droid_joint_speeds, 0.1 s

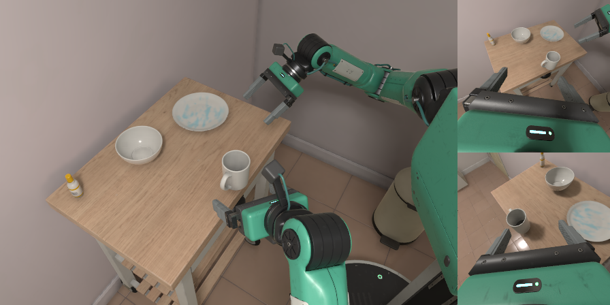R joints -12 52 31 136 -108 74 -1, 470 -386 1075, 70 35 -62, 45 -89 0, 104. L joints 64 28 -48 125 -116 75 12, 521 -25 1178, 39 -71 -58, -91 -40 -13, 110. Torso joints 673. Camera 561 339 1743, -1 -64 -77, -100 1 0

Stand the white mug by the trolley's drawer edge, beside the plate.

[0.03, -0.13, -0.64, -0.05, -0.24, -0.30, -0.24, 0.05, 0.00, 0.00, 0.00, 0.00, 0.00, 0.00, 0.00, 0.00, 0.001]
